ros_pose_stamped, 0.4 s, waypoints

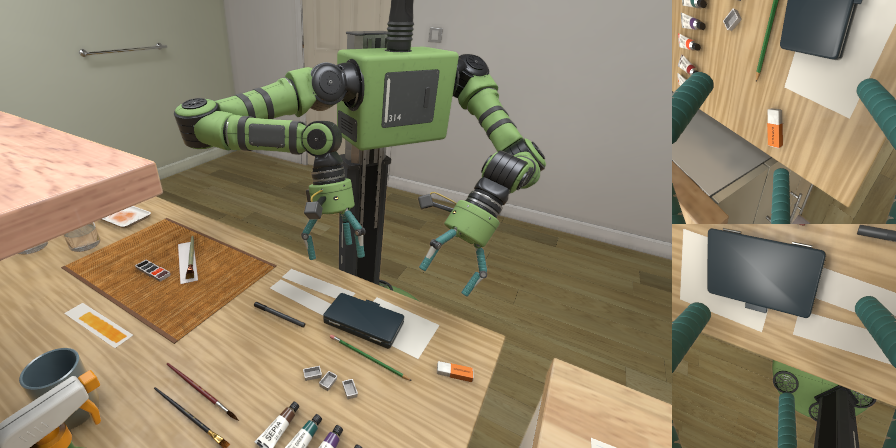R 389 -300 887, 34 3 -94, -15 -98 -9, 102. L 521 -163 881, 14 -62 -77, -93 18 -32, 102. Camera 964 -551 1322, -80 33 -51, 38 92 1
right_pose: {position: {x: 0.3893, y: -0.2995, z: 0.8865}, orientation: {x: -0.981, y: 0.083, z: -0.172, w: 0.032}}
right_gripper: {position: 0.1020}
left_pose: {position: {x: 0.5205, y: -0.1628, z: 0.8814}, orientation: {x: 0.558, y: -0.757, z: 0.311, w: 0.137}}
left_gripper: {position: 0.1016}

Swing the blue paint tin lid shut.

finished: true
